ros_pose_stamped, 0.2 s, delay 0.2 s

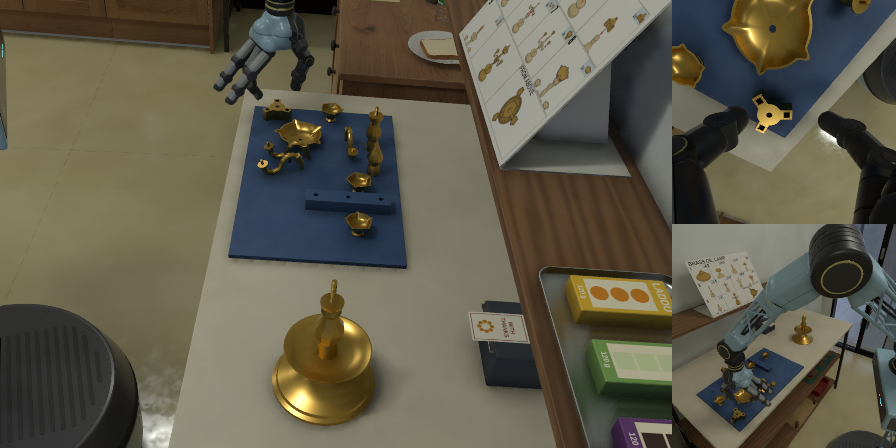R 707 170 110, -1 -1 -100, -98 -20 1, 70, tips 0 -48 175, 30 124 157, 0 45 178, -30 124 157. Camera 301 -1159 906, 31 70 -65, 94 -34 8
pose: {position: {x: 0.7065, y: 0.1704, z: 0.1105}, orientation: {x: 0.774, y: -0.633, z: -0.001, w: 0.005}}
gripper: {position: 0.0698}
thumb: {thumb_x: 0.0000, thumb_y: -0.0477, thumb_z: 0.1755}
index: {index_x: 0.0303, index_y: 0.1244, index_z: 0.1570}
middle: {middle_x: 0.0000, middle_y: 0.0454, middle_z: 0.1779}
ring: {ring_x: -0.0303, ring_y: 0.1241, ring_z: 0.1574}

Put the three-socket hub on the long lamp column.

pose: {position: {x: 0.7116, y: 0.1998, z: 0.1050}, orientation: {x: 0.789, y: -0.614, z: 0.001, w: 0.003}}
gripper: {position: 0.0702}
thumb: {thumb_x: 0.0000, thumb_y: -0.0473, thumb_z: 0.1754}
index: {index_x: 0.0303, index_y: 0.1241, index_z: 0.1573}
middle: {middle_x: 0.0000, middle_y: 0.0451, middle_z: 0.1779}
ring: {ring_x: -0.0303, ring_y: 0.1241, ring_z: 0.1573}
